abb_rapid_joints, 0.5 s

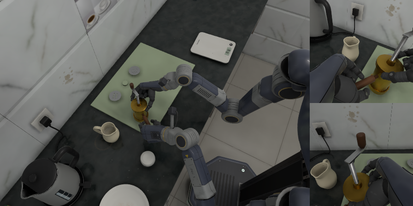R joints 1 26 0 98 18 -72 39, 597 -120 1019, 27 63 -73, 92 -39 0, 44, tips 15 6 124, 15 87 125, 6 44 67, -9 40 59, -21 39 54. L joints 11 31 -58 98 -7 -69 99, 542 -55 991, 34 -62 -71, -87 -49 0, 12, tips 15 -28 124, 16 -66 125, 6 -44 75, -10 -40 66, -21 -39 60. Torso joints 636. Base. Camera 379 317 1881, 16 -46 -87, -96 -27 -3
T_ROB_R: MoveAbsJ [1.1,25.6,0.0,97.9,17.7,-71.5,39.5], vmax, fine, tool0;
T_ROB_R: g_MoveTo 44.5;
T_ROB_R: Set_thumb [15.1,6.1,124.3];
T_ROB_R: Set_index [15.5,87.4,125.2];
T_ROB_R: Set_middle [6.4,43.7,67.0];
T_ROB_R: Set_ring [-9.4,39.9,59.1];
T_ROB_R: Set_little [-20.9,39.5,53.9];
T_ROB_L: MoveAbsJ [10.6,30.7,-58.0,98.3,-7.3,-69.3,99.1], vmax, fine, tool0;
T_ROB_L: g_MoveTo 11.6;
T_ROB_L: Set_thumb [14.7,-28.0,124.0];
T_ROB_L: Set_index [15.6,-65.8,125.0];
T_ROB_L: Set_middle [6.3,-43.5,74.6];
T_ROB_L: Set_ring [-10.0,-40.1,66.5];
T_ROB_L: Set_little [-20.9,-39.3,59.7];
Set_torso [636.5];
Set_base [0.0,0.0,0.0];

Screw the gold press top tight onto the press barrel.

T_ROB_R: MoveAbsJ [-8.2,22.4,-1.9,102.3,-8.1,-70.2,66.8], vmax, fine, tool0;
T_ROB_R: g_MoveTo 30.0;
T_ROB_R: Set_thumb [16.1,19.9,124.1];
T_ROB_R: Set_index [15.5,72.3,125.2];
T_ROB_R: Set_middle [6.5,43.8,63.0];
T_ROB_R: Set_ring [-10.4,41.1,56.4];
T_ROB_R: Set_little [-21.1,40.8,51.1];
T_ROB_L: g_MoveTo 11.9;
T_ROB_L: Set_thumb [14.6,-28.1,124.1];
T_ROB_L: Set_index [15.5,-65.8,124.9];
T_ROB_L: Set_middle [6.5,-43.5,74.3];
T_ROB_L: Set_ring [-10.1,-40.1,66.6];
T_ROB_L: Set_little [-21.0,-39.3,59.5];
Set_base [0.1,0.0,0.0];
